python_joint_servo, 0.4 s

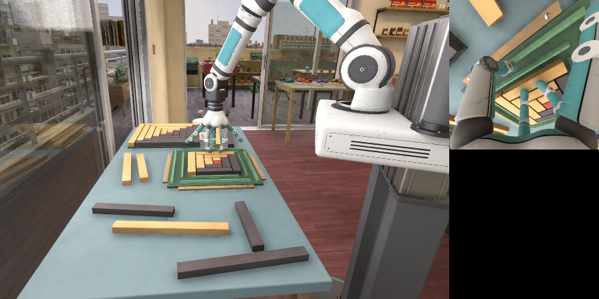R joints 19 41 108 2 32 -135, 533 -154 43, -1 2 -100, -42 91 3, 52, tips 0 -34 147, 113 -36 129, 19 28 149, -20 28 149, -109 -35 132. Torso joints 732. Base. Camera 192 819 424, 27 -89 -36, -95 -30 3
arm.servo_j([0.325, 0.711, 1.891, 0.037, 0.556, -2.358])
arm.gripper.move(0.052)
arm.move_thumb(0.000, -0.034, 0.147)
arm.move_index(0.113, -0.036, 0.129)
arm.move_middle(0.019, 0.028, 0.149)
arm.move_ring(-0.020, 0.028, 0.149)
arm.move_little(-0.109, -0.035, 0.132)
torso.move(0.732)
base.move(0.000, 0.000, 0.000)

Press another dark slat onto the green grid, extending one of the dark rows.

arm.servo_j([0.250, 0.592, 2.034, 0.004, 0.513, -2.105])
arm.gripper.move(0.053)
arm.move_thumb(0.000, -0.034, 0.146)
arm.move_index(0.114, -0.037, 0.129)
arm.move_middle(0.020, 0.028, 0.147)
arm.move_ring(-0.020, 0.028, 0.147)
arm.move_little(-0.113, -0.036, 0.129)
